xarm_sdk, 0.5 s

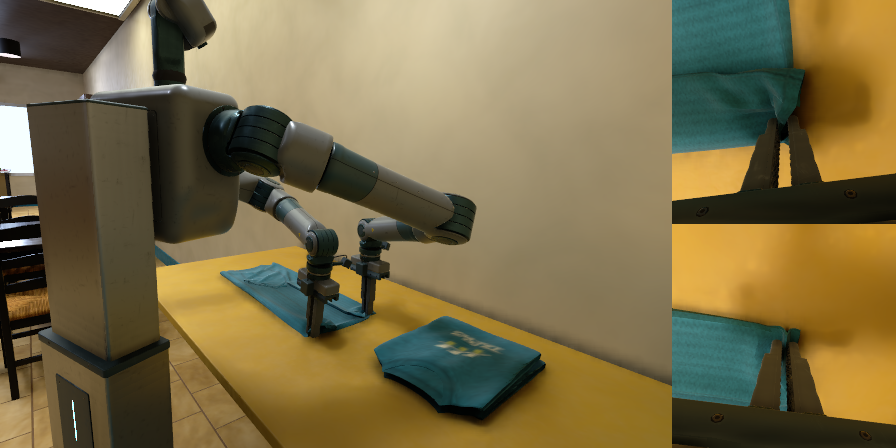R 535 -266 817, 0 0 -100, -34 -94 0, 7. L 321 -200 815, 4 11 -99, -35 -93 -12, 11. Base. Camera -466 -711 1293, 85 49 -18, 50 -87 3
right.set_servo_cartesian([534.8, -266.0, 817.4, 179.9, 0.1, -19.9])
right.set_gripper_position(46)
left.set_servo_cartesian([321.1, -200.1, 815.4, -173.2, 0.1, -20.4])
left.set_gripper_position(73)
base.move(0.0, 0.0, 0.0)

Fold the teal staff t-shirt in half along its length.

right.set_servo_cartesian([534.6, -266.7, 814.1, 179.9, 0.2, -20.0])
right.set_gripper_position(35)
left.set_servo_cartesian([323.4, -194.9, 813.4, -173.0, 0.1, -20.0])
left.set_gripper_position(40)
base.move(0.0, 0.1, 0.0)
